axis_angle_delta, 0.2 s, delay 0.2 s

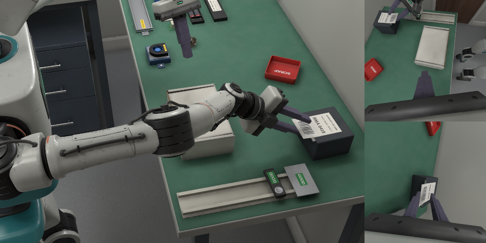R 773 -97 95, 83 -4 -56, 56 -3 83, 33. L 560 218 156, 10 -40 -91, -97 -23 0, 0. Base. Camera 179 -897 1061, 22 67 -71, 95 -31 0

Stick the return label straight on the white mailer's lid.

right position: 0.0 0.0 0.0; gripper: 0.0
left position: 0.0 0.0 0.0; gripper: 0.0
base: 0.0 0.0 0.0
